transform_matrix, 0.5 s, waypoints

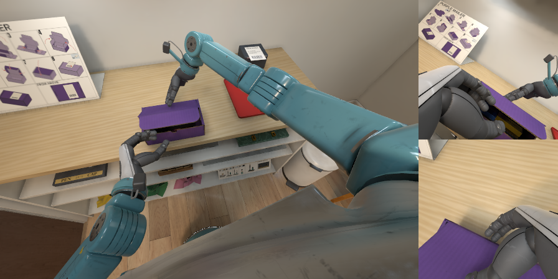R 624 -61 87, -48 63 -61, 78 -2 -63, 66, tips 15 6 124, 21 87 125, 4 88 125. L 421 8 162, 52 -78 -34, -83 -56 0, 28, tips 15 -25 124, 21 -68 125, 4 -68 125. Base. Camera 156 -27 529, 49 -21 -84, -39 -92 0
right matrix: 0.405 0.779 -0.478 0.624 0.778 -0.019 0.629 -0.061 0.481 -0.627 -0.613 0.087; gripper: 0.066; thumb: 0.015 0.006 0.124; index: 0.021 0.087 0.125; middle: 0.004 0.088 0.125
left matrix: 0.190 -0.832 0.522 0.421 -0.288 -0.555 -0.780 0.008 0.939 -0.002 -0.345 0.162; gripper: 0.028; thumb: 0.015 -0.025 0.124; index: 0.021 -0.068 0.125; middle: 0.004 -0.068 0.125
base: 0.000 0.000 0.000

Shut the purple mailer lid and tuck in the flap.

right matrix: 0.411 0.780 -0.471 0.624 0.775 -0.027 0.631 -0.061 0.480 -0.625 -0.616 0.086; gripper: 0.065; thumb: 0.014 0.008 0.124; index: 0.021 0.088 0.125
left matrix: 0.162 -0.881 0.445 0.463 -0.305 -0.473 -0.827 -0.048 0.939 -0.002 -0.345 0.178; index: 0.021 -0.068 0.126
